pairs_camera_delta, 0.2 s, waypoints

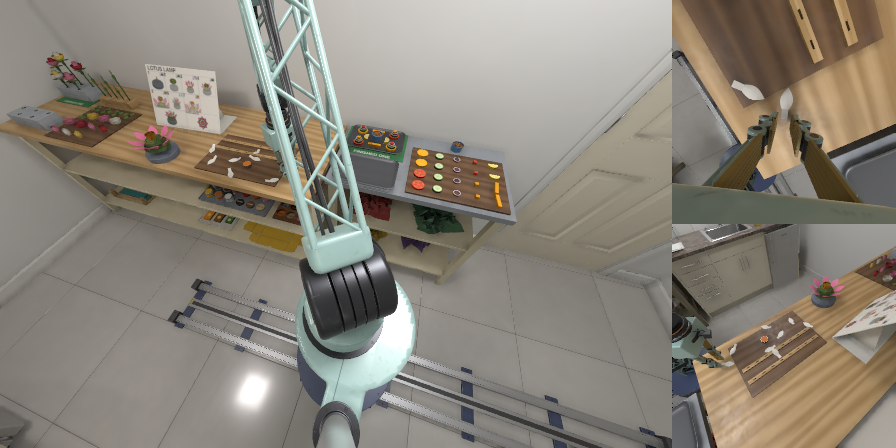R -210 -233 1025, 1 58 82, 78 -51 35, 26. Base. Camera 745, 0 -58 -81

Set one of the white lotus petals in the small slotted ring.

position x=+1 y=+8 z=+11 rotation rx=-0.2 ry=-0.1 rz=+0.3 | base forward=+0 left=+0 turn_left=+0.0
